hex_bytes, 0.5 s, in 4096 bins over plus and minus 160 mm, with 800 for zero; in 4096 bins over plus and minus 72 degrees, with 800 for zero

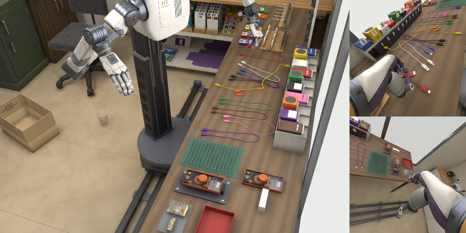R -270 865 1187, 0 100 0, 67 0 -75, 96, tips 15 -12 123, 21 106 124, 4 106 125, -13 107 122, -28 104 102. L 379 1172 1919, -30 94 -16, -48 0 88, 4, tips 18 -33 106, 18 -60 108, 7 -44 65, -10 -42 57, -22 -42 52. Base. Camera 1237, -4 66 75, 100 6 0

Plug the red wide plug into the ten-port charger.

80080080080080080000080080080080080080080080080080080080080080080088B4E78279647F9420FFF8067C57E58068387E58007F37EC8037F07FD7F37F57F8800800800
